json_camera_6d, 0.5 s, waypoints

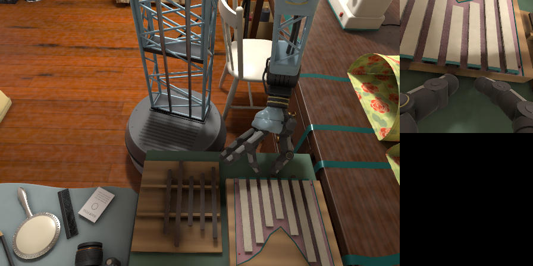R 192 101 747, -15 98 10, -98 -13 -16, 20, tips 0 -22 176, 30 124 157, 0 20 178, -30 125 157. Camera 706, 2 -58 -81
{"arm": {"position": [0.192, 0.101, 0.747], "rotation": [0.146, 0.122, -0.982, -0.978, -0.134, -0.162], "gripper": 0.020, "thumb": [0.000, -0.022, 0.176], "index": [0.030, 0.124, 0.157], "middle": [0.000, 0.020, 0.178], "ring": [-0.030, 0.125, 0.157]}}

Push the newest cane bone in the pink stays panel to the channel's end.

{"arm": {"position": [0.189, 0.087, 0.749], "rotation": [0.145, 0.120, -0.982, -0.978, -0.136, -0.161], "gripper": 0.020, "thumb": [0.000, -0.023, 0.176], "index": [0.030, 0.124, 0.158], "middle": [0.000, 0.020, 0.178], "ring": [-0.030, 0.125, 0.157]}}
